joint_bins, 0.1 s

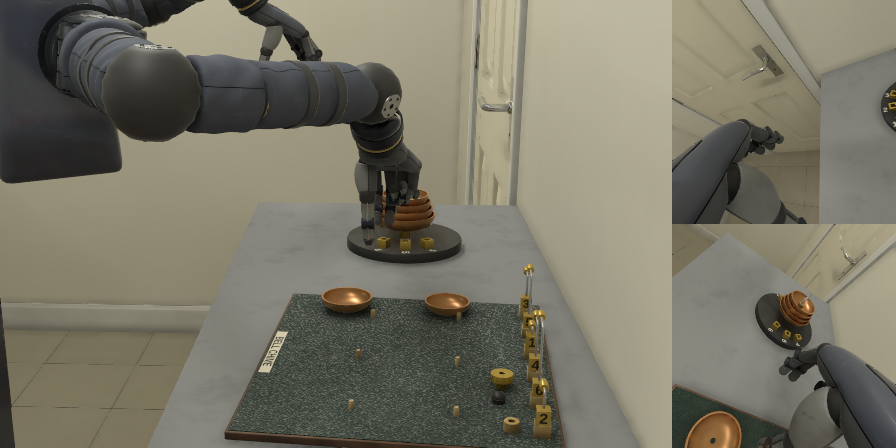R joints 83 100 -89 121 108 -51 -34, 388 -377 116, 0 0 -100, 69 73 1, 74, tips 14 2 125, 24 91 125, 7 91 126, -10 40 66, -22 39 60. L joints 94 39 -74 123 66 -98 78, 484 105 247, 0 0 -100, -100 0 0, 96, tips 15 12 123, 21 -106 124, 4 -106 125, -13 -107 122, -28 -104 102. Torso joints 699. Base. Camera -248 -1460 491, 45 85 -29, 88 -47 0

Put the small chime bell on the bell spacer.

138 133 114 125 136 122 106 196 128 128 128 128 128 128 128 128 128 128 128 128 128 128 128 129 128 127 128 128 128 128 255 128 128 128 128 128 128 128 128 128 128 128 128 128 128 128 128 128 128 128
